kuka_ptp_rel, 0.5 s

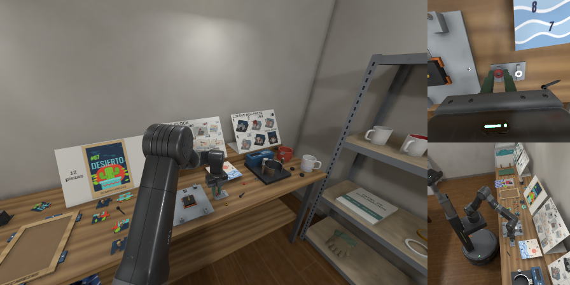R joints 61 49 69 0 62 -36, 283 -548 24, 0 0 -100, -43 -90 0, 21. Torso joints 360. Base. Camera -109 -72 633, 59 -68 -44, -76 -65 0

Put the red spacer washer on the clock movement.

PTP_REL {A1 -3.32, A2 -6.79, A3 1.32, A4 -0.01, A5 5.51, A6 13.94}
GRIP(16.1)
